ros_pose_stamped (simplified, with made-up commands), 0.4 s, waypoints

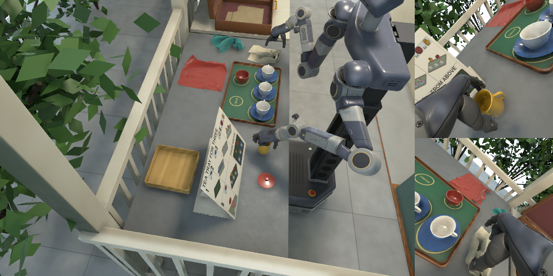R 332 -394 173, 0 0 -100, 100 0 0, 62, tips 15 -6 124, 15 99 125, 6 44 74, -10 40 66, -21 39 60. L 335 257 66, 0 0 -100, -95 30 0, 81, tips 15 1 124, 23 -95 126, 6 -95 125, -10 -40 66, -21 -39 60. Base. Camera 486 1101 1270, 10 -56 -82, -99 -17 0
right_pose: {position: {x: 0.3320, y: -0.3937, z: 0.1726}, orientation: {x: -0.709, y: -0.705, z: 0.000, w: 0.002}}
right_gripper: {position: 0.0618}
right_thumb: {thumb_x: 0.0151, thumb_y: -0.0057, thumb_z: 0.1243}
right_index: {index_x: 0.0150, index_y: 0.0986, index_z: 0.1251}
right_middle: {middle_x: 0.0061, middle_y: 0.0436, middle_z: 0.0740}
right_ring: {ring_x: -0.0097, ring_y: 0.0401, ring_z: 0.0659}
right_little: {little_x: -0.0210, little_y: 0.0392, little_z: 0.0597}
left_pose: {position: {x: 0.3349, y: 0.2568, z: 0.0665}, orientation: {x: 0.592, y: -0.806, z: 0.001, w: 0.002}}
left_gripper: {position: 0.0813}
left_thumb: {thumb_x: 0.0151, thumb_y: 0.0014, thumb_z: 0.1244}
left_index: {index_x: 0.0233, index_y: -0.0950, index_z: 0.1258}
left_middle: {middle_x: 0.0062, middle_y: -0.0949, middle_z: 0.1251}
left_ring: {ring_x: -0.0097, ring_y: -0.0403, ring_z: 0.0663}
left_little: {little_x: -0.0212, little_y: -0.0389, little_z: 0.0599}
base: {forward: 0.0000, left: 0.0000, turn_left: 0.000}

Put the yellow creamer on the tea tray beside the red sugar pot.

right_gripper: {position: 0.0617}
right_index: {index_x: 0.0151, index_y: 0.0980, index_z: 0.1251}
right_middle: {middle_x: 0.0061, middle_y: 0.0436, middle_z: 0.0732}
right_ring: {ring_x: -0.0097, ring_y: 0.0402, ring_z: 0.0650}
right_little: {little_x: -0.0215, little_y: 0.0392, little_z: 0.0590}
left_pose: {position: {x: 0.3350, y: 0.2568, z: 0.0668}, orientation: {x: 0.592, y: -0.806, z: 0.001, w: 0.002}}
left_gripper: {position: 0.0564}
left_thumb: {thumb_x: 0.0152, thumb_y: -0.0123, thumb_z: 0.1244}
left_index: {index_x: 0.0233, index_y: -0.0834, index_z: 0.1258}
left_middle: {middle_x: 0.0062, middle_y: -0.0811, middle_z: 0.1252}
left_ring: {ring_x: -0.0098, ring_y: -0.0403, ring_z: 0.0664}
left_little: {little_x: -0.0210, little_y: -0.0394, little_z: 0.0597}
base: {forward: -0.0001, left: 0.0000, turn_left: 0.000}
